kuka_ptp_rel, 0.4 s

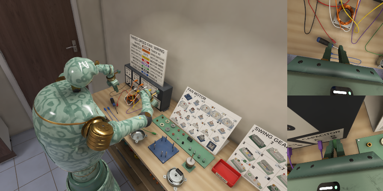R joints 76 -3 -79 54 54 -79 86, 671 25 58, 61 0 -80, 0 -100 0, 11. L joints 92 66 -82 128 109 -104 95, 437 272 168, 25 -1 -97, 0 -100 1, 22. Torso joints 307. Base. Camera -72 -697 932, 51 61 -60, 79 -62 4

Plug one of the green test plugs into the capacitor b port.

R: PTP_REL {A1 0.67, A2 -3.04, A3 0.13, A4 -7.67, A5 -0.39, A6 4.66, A7 -4.44}
R: GRIP(0.0)
L: PTP_REL {A1 -0.14, A2 -0.18, A3 0.00, A4 -0.50, A5 -0.06, A6 0.12, A7 -0.37}
SET_base({forward -0.3, left -0.1, turn_left -0.03})
